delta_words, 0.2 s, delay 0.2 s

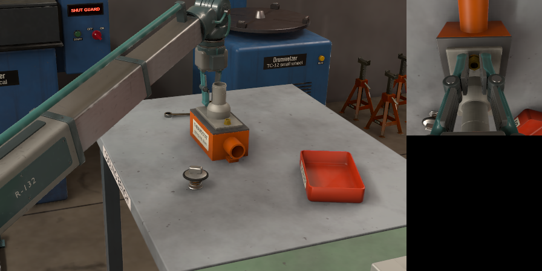R 27 532 1447, 0 100 0, 93 0 36, 13. Base. Camera 635, 1 40 92, 100 -2 0

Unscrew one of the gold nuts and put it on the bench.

R up 1 ccw 54 close 13 B500500500
